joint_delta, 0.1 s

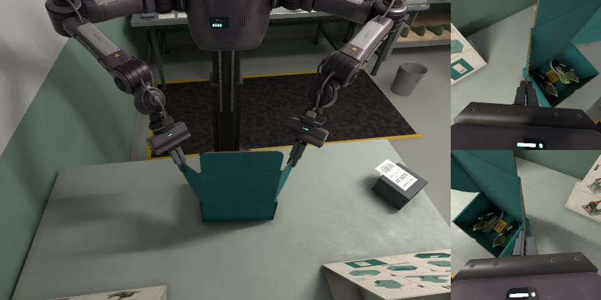R joints 95 56 -110 105 -38 -8 98, 580 -162 218, 48 36 -80, 60 -80 0, 2. L joints 83 57 -93 104 -45 -11 93, 583 159 221, 48 -36 -80, -61 -79 0, 2. Torso joints 875. Base. Camera 1066 -60 839, -66 3 -75, 5 100 -1

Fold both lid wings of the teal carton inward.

R506473505528463427622498 L516471487529464421626498 T497 B500500500
